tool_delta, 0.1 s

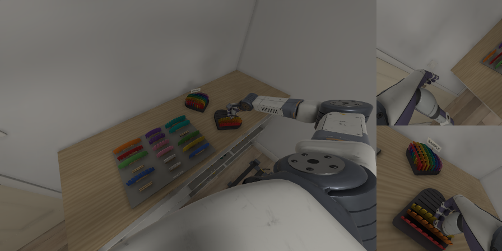R 290 624 592, 2 100 -7, -17 8 98, 0, tips 16 41 124, 22 54 122, 5 53 124, -10 41 67, -21 38 63. L -596 199 -29, 0 100 0, 44 0 -90, 96, tips 15 12 123, 21 -106 124, 4 -106 125, -13 -107 122, -28 -104 102. Base. Head -26 50. Camera 688, 0 77 64, 100 0 0

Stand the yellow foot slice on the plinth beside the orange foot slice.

R500500500t501510496i499494497m500495497r499499500l500500500 L500500500 B500500500 E500500
